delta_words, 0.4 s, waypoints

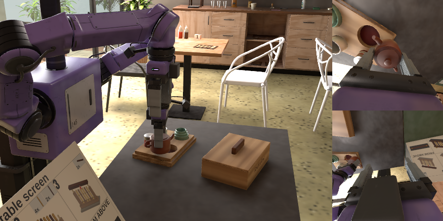R -12 330 907, 0 100 0, -25 0 -97, 94. L -18 559 1184, 0 100 0, -11 0 -99, 71. Base. Camera 657, 0 36 93, 100 -1 0

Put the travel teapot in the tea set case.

R right 0 L right 27 down 10 away 61 ccw 30 close 9 B500500500
